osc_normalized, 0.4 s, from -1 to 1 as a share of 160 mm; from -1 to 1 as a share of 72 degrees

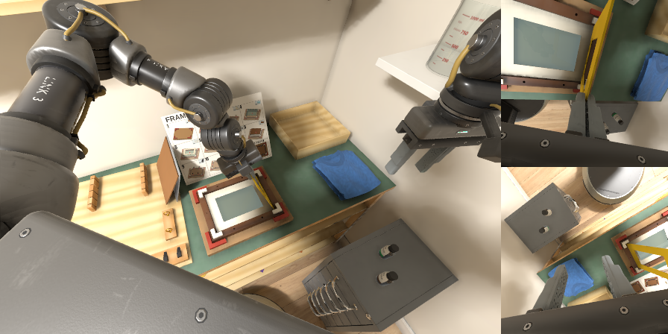R 449 -171 462, 0 0 -100, -42 91 0, 50. L 477 154 245, 24 -25 -94, 64 -68 35, 1. Base. Head 20 52. Camera 119 25 769, 58 21 -79, 34 -94 0

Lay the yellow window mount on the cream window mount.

[0.000, 0.000, 0.000, 0.000, 0.000, 0.000, 0.08, 0.000, 0.001, 0.036, 0.000, 0.000, 0.000, 1.00, 0.000, 0.000, 0.000, 0.000, 0.000]
